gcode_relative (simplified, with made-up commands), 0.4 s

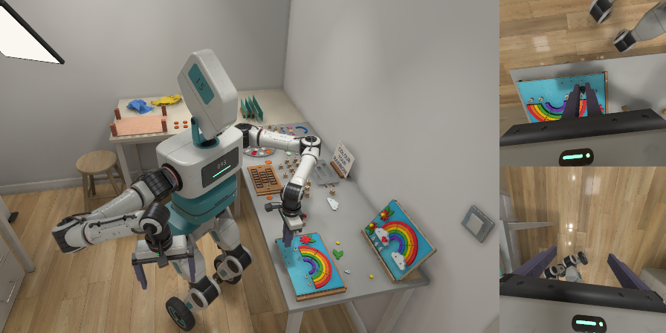R 330 -420 232, 0 0 -100, -64 -77 0, 128. L 450 44 81, 0 0 -100, -81 58 0, 14. Base. Camera 859 -707 1064, -51 63 -59, 77 64 2

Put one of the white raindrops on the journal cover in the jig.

T2 G91 G1 X-1.0 Y-6.7 Z-14.9 A-0.1 B-0.1 C-2.1 S0.0
